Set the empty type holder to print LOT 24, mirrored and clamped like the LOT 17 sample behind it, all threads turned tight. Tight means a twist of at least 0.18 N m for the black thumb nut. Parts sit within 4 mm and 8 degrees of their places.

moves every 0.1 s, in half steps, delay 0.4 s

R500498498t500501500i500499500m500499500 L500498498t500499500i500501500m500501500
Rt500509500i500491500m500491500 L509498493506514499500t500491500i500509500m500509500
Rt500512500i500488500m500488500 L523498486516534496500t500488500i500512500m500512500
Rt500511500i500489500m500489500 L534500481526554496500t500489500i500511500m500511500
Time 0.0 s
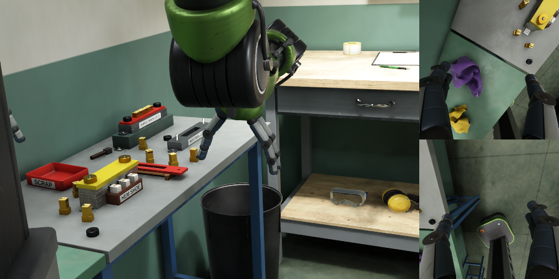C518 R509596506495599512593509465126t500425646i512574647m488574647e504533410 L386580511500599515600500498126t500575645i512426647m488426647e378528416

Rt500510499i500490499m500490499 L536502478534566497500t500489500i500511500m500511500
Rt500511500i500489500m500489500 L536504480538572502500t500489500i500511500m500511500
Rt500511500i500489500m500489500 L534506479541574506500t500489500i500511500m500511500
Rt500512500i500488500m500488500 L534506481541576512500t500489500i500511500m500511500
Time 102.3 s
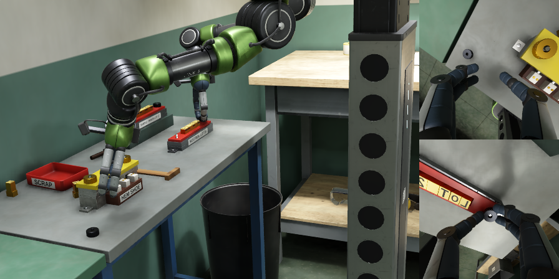C518 R488621684500600500482500598016t500483645i512515646m488517646e562538674 L441616527477596484487513598037t500527646i512473647m488474646e530540564

L477522450515428485500
L485516465507446489500
L492510483503470494500
L499502494
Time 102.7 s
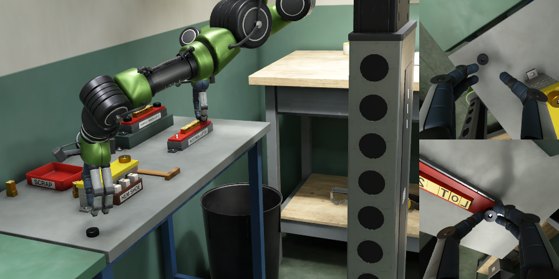C518 R488621684500600501482499598016t500483645i512515646m488517646e562538674 L436620515493600496446499584037t500527646i512473647m488474646e516537553

hold
hold
hold
hold
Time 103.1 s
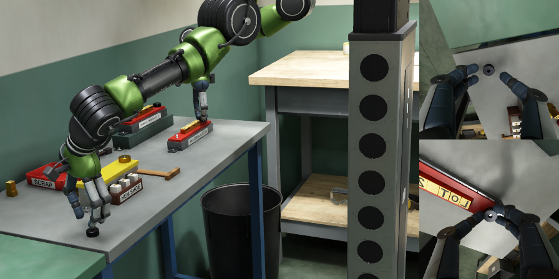C518 R488621684500600501482499598016t500483645i512515646m488517646e562538674 L433623510500600501424500565037t500527646i512473647m488474646e510535547

L502498502
hold
L502498504
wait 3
L505514506498500500500
L507528509t500499500i500501500
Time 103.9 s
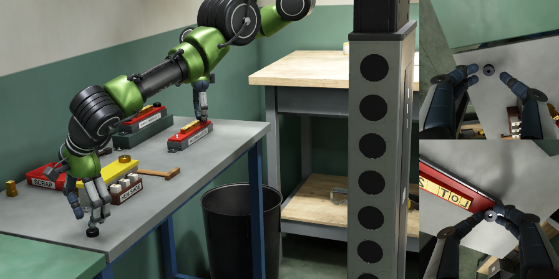C518 R488621684500600501482499598016t500483645i512515646m488517646e562538674 L433623510500600500424500565037t500527646i512473647m488474646e510535547

L507534509t500496499i500504499m500503500
L505530506t500496500i500504500
L502522502t500490500i500505500m500510500
L502516502t500496500i500505500m500505500
L502510502t500495500i500505500m500505500
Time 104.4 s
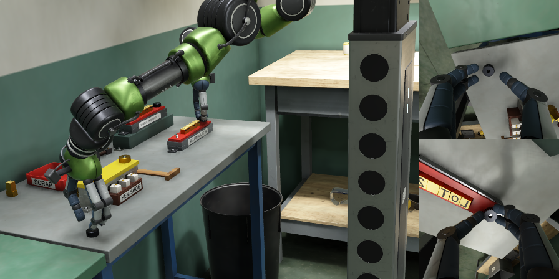C518 R488621684500600501482499598016t500483645i512515646m488517646e562538674 L433625510500600500424500565036t500527646i512474647m488474646e510535547

Lt500497500i500505500m500504500
Lt500498500i500501500m500501500
Lt500495498i500503499m500504499
Lt500490496i500506497m500508497
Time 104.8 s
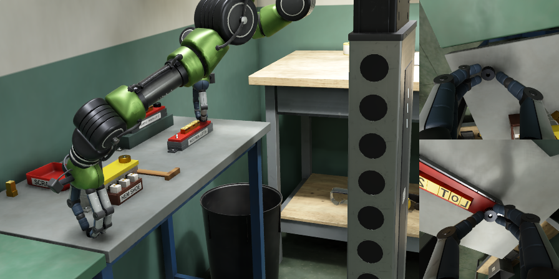C518 R488621684500600501482499598016t500483645i512515646m488517646e562538674 L434630511500600500424500565023t500520645i512479647m488481647e508534546

Lt500489496i500508497m500509497
Lt500489496i500509497m500510497
Lm500510497
hold
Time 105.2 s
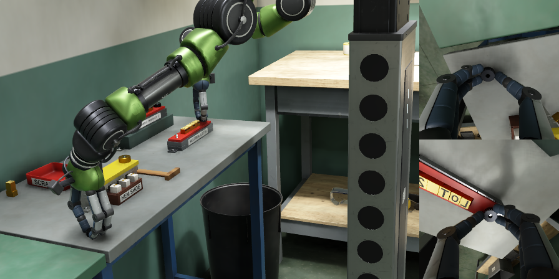C518 R488621684500600501482499598016t500483645i512515646m488517646e562538674 L434630511500600500424500565019t500518645i512482647m488482647e508534546

Lt500489496
L505482514499502506500
L511452535499506514500
L521430570498512526500
Rt500510496m500489496 L530422604500518538500
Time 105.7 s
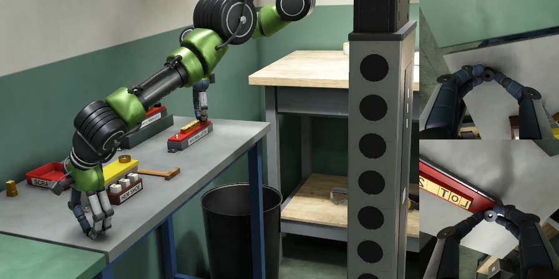C518 R488621684500600501482499598016t500483645i512515646m488517646e562538674 L434631511500600500424500565017t500517645i512483646m488483646e508534546

L539430631502522542500
L542442647504524540500
L543452653507524531500
L541460657508526521500
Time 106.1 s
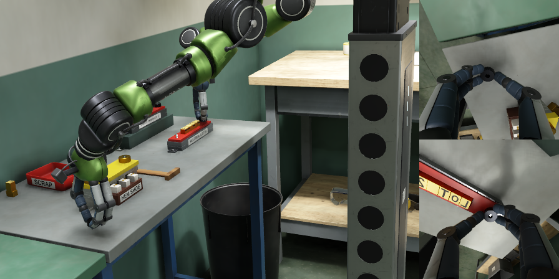C518 R488621684500600501482499598016t500483645i512515646m488517646e562538674 L434625516493600499426495567017t500517645i512483646m488483646e516537552

L541466659509526511500
L543472659510526501500
L543478659507526491500
L545482660505526485500
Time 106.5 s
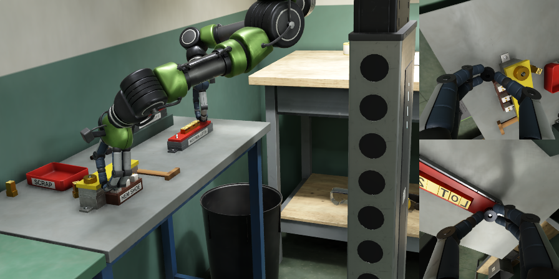C518 R488621684500600501482500598016t500483645i512515646m488517646e562538674 L440614539471596503438479575016t500517645i512483646m488483646e537540568

L545486660500526480500
L547488660498526478500
L547492660494524476500
L548496662490524477500
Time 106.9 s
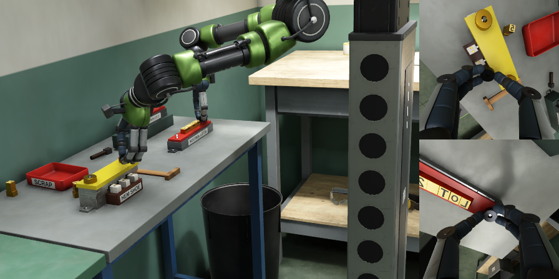C518 R488621684500600501482500598016t500483645i512515646m488517646e561538674 L447609566470595511450474583016t500517645i512483646m488483646e551538572

L550500662486524479500m500511496
L552504662484524481500
L551508660485524485500
L553516660487522489500
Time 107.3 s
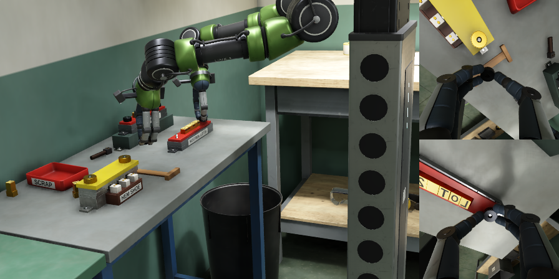C518 R488621684500600501482500598016t500483645i512515646m488517646e561538674 L455607593484598513460481590016t500516645i512483646m488483646e555538565

L550528650489520493500
L547544636493516495500
L538544603496512496500
L524530562
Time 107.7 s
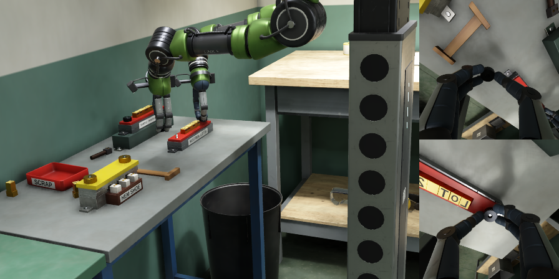C518 R488621684500600501482499598016t500483645i512515646m488517646e561538674 L463608620496600505472494596016t500517645i512483646m488483646e546539561

hold
hold
hold
hold
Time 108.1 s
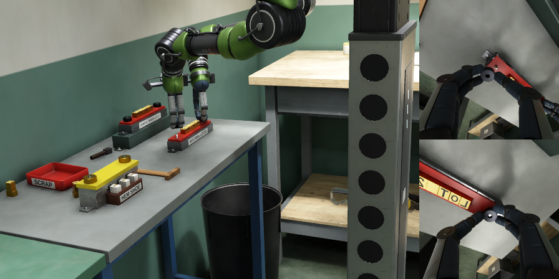C518 R488621684500600500482500598016t500483645i512515646m488517646e562538674 L471614643500600499482501598016t500517645i512483646m488483646e535540567

hold
hold
L500500498
hold
hold
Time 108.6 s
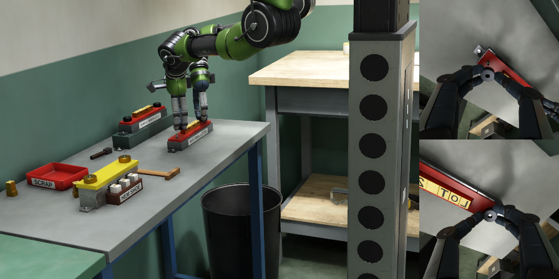C518 R488621684500600500482500598016t500483645i512515646m488517646e562538674 L472616646500600499483501598016t500517645i512483646m488483646e533540568

L500498500
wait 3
L500500498
L496502498
L492506497
L490506497
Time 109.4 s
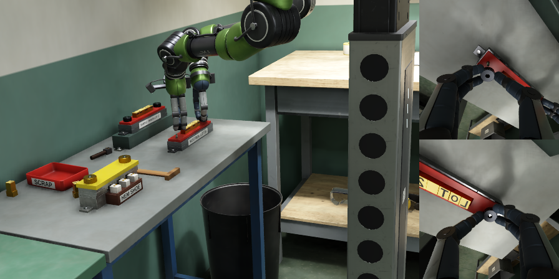C518 R488621684500600500482500598016t500483645i512515646m488517646e562538674 L472616646500600499483501598016t500517645i512483646m488483646e533540568

L489506495502500500500
L491508495
L496510496
L500510500
L502512500
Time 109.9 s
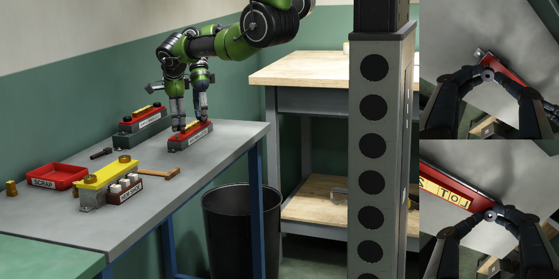C518 R488621684500600500482500598016t500483645i512515646m488517646e562538674 L470617646500600499483501598016t500517645i512483646m488483646e532540569

L502512500
L502514500
L502512500
hold
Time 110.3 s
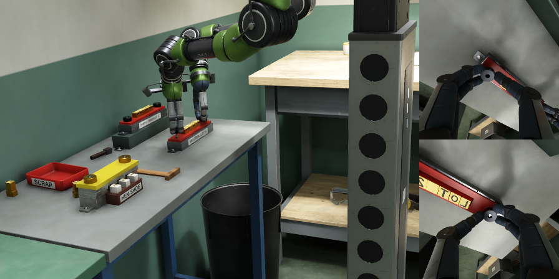C518 R488621684500600500482500598016t500483645i512515646m488517646e562538674 L469618645500600500483500598016t500517645i512483646m488483646e532540569

hold
hold
L500498498500506502500
Rt500514494i500492497m500488495 L502500500500544502500t500486495i500510497m500514495
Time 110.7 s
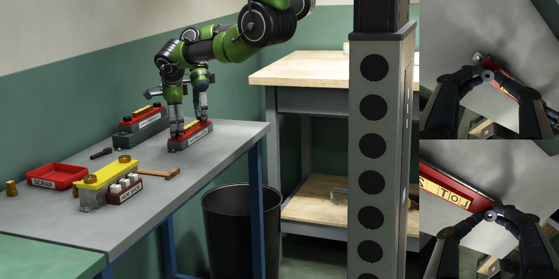C518 R488621684500600500482500598016t500483645i512515646m488517646e562538674 L469621645500600500483500599016t500517645i512483646m488483646e531540570

R504500500t500515494i500491497m500487495 L502500500500586500500t500486494i500511496m500514494
L502500500500620500500t500485494
L502500500500638500500
L502500500502648500500
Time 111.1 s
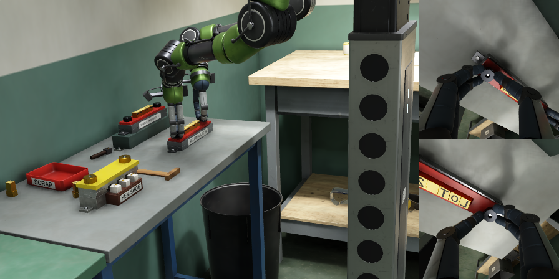C518 R488621684500600500482500598016t500483645i512515646m488517646e562538674 L469621645500600500483500599016t500517645i512483646m488483646e531540570

R504500500500504500500 L502500498502650498500
R502502500500540500500 L502498498500650498500
R502502500500586500500 L502498498500650498500
R502502500500624500500 L502498498498650498500
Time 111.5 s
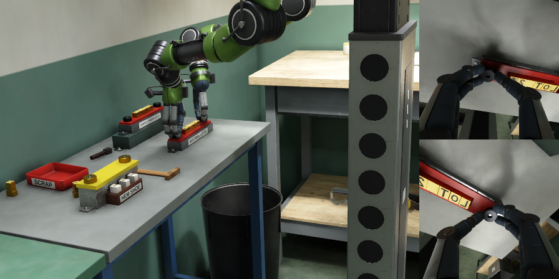C518 R488621684500600500482500598016t500483644i512515646m488517645e562538674 L470621645499600499541501591016t500517645i512484646m488484646e525539575

R502502500500642500500 L500498498498650498500
R502502500498650500500 L500498498498652498500
R502502500498650502500 L500498498498650498500
R502500500500640504500 L500498498498638500500
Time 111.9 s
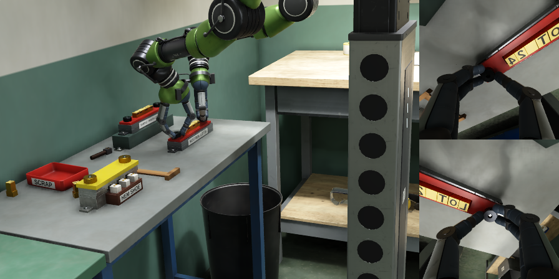C518 R488621684500600501502499600016t500483644i512515646m488517645e565538673 L470622645498600500596501528016t500517645i512484646m488484645e514536585

R502500500500624504500 L500498498498624500500
R502502498500604504500t500512496i500493498m500489497 L500498498498606500500t500488496i500508498m500510497
R502502498500546502500t500504499i500497499m500496499 L500498500498548500500t500495498i500503499m500504499
R502500496500478502500t500499500i500501500m500501500 L502500500498482500500t500501500i500499500m500499500
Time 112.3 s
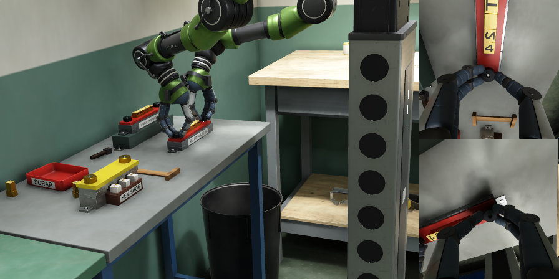C518 R487621685502600501575498566015t500483644i512515646m488517645e577540668 L470622644499600501583501444016t500517645i512484646m488484645e509532595

R502500496500424502500t500498500i500502500m500502500 L502500500498428500500t500502500i500498500m500498500
R500500496498390502500t500498500i500503500m500503500 L502500500500396500500t500502500i500497500m500498500
R499500494498374502500 L502498500500380500500
R500496496498366502500m500501500 L502498500500372500500
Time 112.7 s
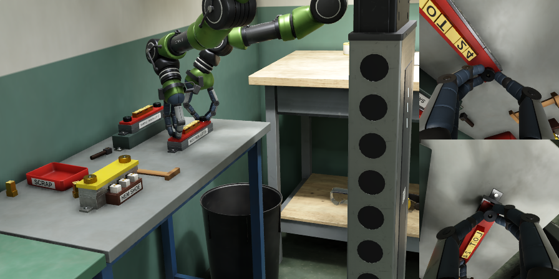C518 R488621685501600500599499512016t500483645i512515646m488517646e584540666 L470621644500600501537501407017t500517645i512484646m488483646e511532597

R502496496498364502500 L502498500500370500500
R502496498498362500500 L504498500500370498500
R502496498498362500500i500502500 L502498500502370498500
R502496500498362498500 L502498500502370498500
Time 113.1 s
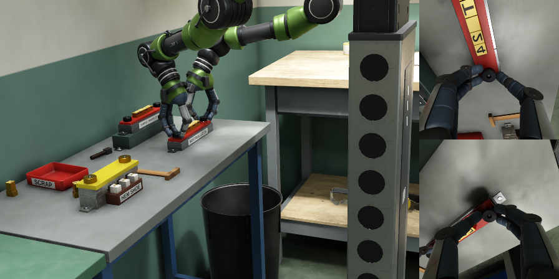C518 R488622685501600501580499561022t500479645i512518646m488520646e579540667 L470622645499600500577501437022t500521645i512481646m488481646e509532596

R504498500498364498500t500503501i500496501m500497501 L502498500502370500500t500496501i500504501m500504501
R504498500500364498500 L502498500500370500500
R504496498500380498500t500499500i500496500m500496500 L504498498502386500500t500499500i500501500m500499500
R504496498500420498500t500504498i500497498m500498499 L504498500502426500500t500496498i500502499m500504498
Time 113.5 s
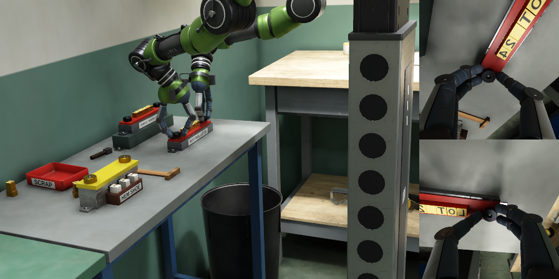C518 R488622684500600501512499599023t500480645i512519646m488520646e567539672 L470622645499600500600501507023t500521645i512480646m488481646e511534589

Rt500511495i500493496m500494497 L504498500502464500500t500490495i500506497m500509496
Rt500516494i500487495m500490496
Rt500513495i500488495 Li500507497m500509497
Rt500508497i500491497m500493497 L502498500
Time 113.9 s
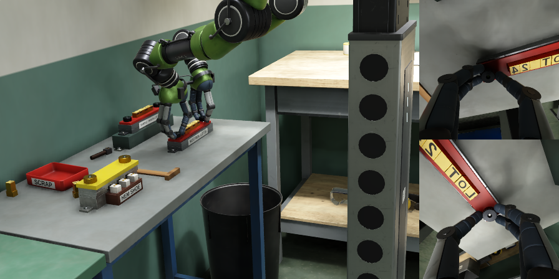C518 R488622684499600501438499579020t500480646i512517647m488517647e556536674 L469622645499600499568501573019t500519646i512483647m488481647e520538579

R500498500500504500500 L502498500500504500500m500509497
R500498500500536500500 L502498498500534500500
R500498498500580500500 L502498498500576500500
R500498498500614500500 L502498498500608500500
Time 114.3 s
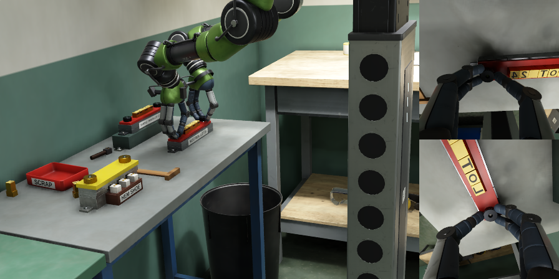C518 R488622684500600500426500567017t500483644i512517646m488517646e554535674 L470622645500600500556500583017t500517644i512483646m488482646e522539577

R500498498500630500500 L504498498500624500500t500491497
R500498498500634502500 L504498498500628500500t500489496i500508498m500510497
R500498498500636502500t500510497m500493498 L502498496500630498500t500487495i500509497m500511496
R498498500500638502500 L502498496498630498500t500486495m500512496
